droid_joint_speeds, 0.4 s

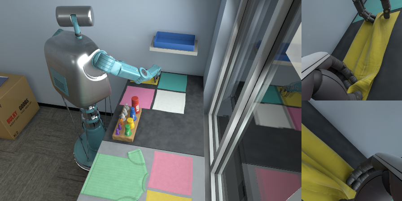R joints 53 15 -53 40 60 -35 -21, 625 -168 17, 3 1 -100, 86 51 3, 31, tips 15 24 124, 21 69 125, 4 69 125. L joints 34 2 -57 74 -7 -68 60, 491 -4 15, 1 0 -100, -100 0 -1, 17, tips 16 -37 122, 21 -70 124, 4 -68 124. Torso joints 358. Base. Camera -591 -1135 1193, 56 47 -68, 66 -75 2

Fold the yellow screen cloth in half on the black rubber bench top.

[0.00, -0.02, 0.01, -0.04, 0.02, 0.01, -0.04, 0.69, 0.001, 0.002, 0.001, 0.000, 0.000, 0.000, 0.000, 0.000, 0.000, 0.00, 0.00, 0.00, 0.00, 0.00, 0.00, 0.00, 0.77, -0.001, 0.018, 0.005, 0.000, -0.004, 0.002, 0.000, 0.000, 0.003, 0.000, 0.000, 0.000, 0.000]
